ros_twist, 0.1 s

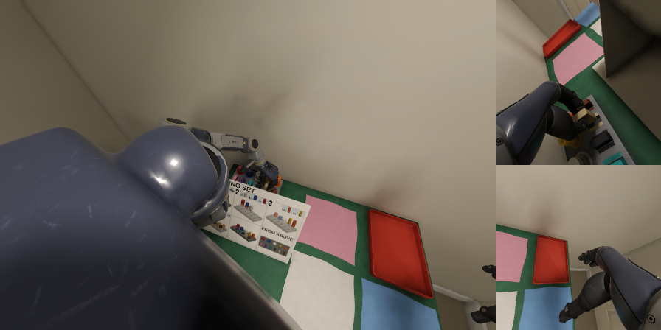R 461 -239 377, 0 0 -100, 100 0 0, 96, tips 15 -12 123, 21 106 124, 4 106 125, -13 107 122, -28 104 102. L 416 335 97, -3 0 -100, -44 90 1, 9, tips 16 -32 124, 24 -57 125, 6 -56 125, -10 -43 56, -22 -42 51. Base. Head 52 52. Camera 80 60 800, 38 48 -79, 79 -62 0

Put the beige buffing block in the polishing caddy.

right_twist: {linear: {x: 0.000, y: 0.000, z: 0.000}, angular: {x: 0.00, y: 0.00, z: 0.00}}
right_gripper: {position: 0.096}
right_thumb: {thumb_x: 0.000, thumb_y: 0.000, thumb_z: 0.000}
right_index: {index_x: 0.000, index_y: 0.000, index_z: 0.000}
right_middle: {middle_x: 0.000, middle_y: 0.000, middle_z: 0.000}
right_ring: {ring_x: 0.000, ring_y: 0.000, ring_z: 0.000}
right_little: {little_x: 0.000, little_y: 0.000, little_z: 0.000}
left_twist: {linear: {x: -0.001, y: 0.000, z: -0.044}, angular: {x: -0.08, y: -0.03, z: -0.05}}
left_gripper: {position: 0.000}
left_thumb: {thumb_x: 0.000, thumb_y: 0.000, thumb_z: 0.000}
left_index: {index_x: 0.000, index_y: 0.000, index_z: 0.000}
left_middle: {middle_x: 0.000, middle_y: 0.000, middle_z: 0.000}
left_ring: {ring_x: 0.000, ring_y: 0.000, ring_z: 0.000}
left_little: {little_x: 0.000, little_y: 0.000, little_z: 0.000}
cmd_vel: {linear: {x: 0.000, y: 0.000}, angular: {z: 0.00}}
head: {pan: 0.00, tilt: 0.00}
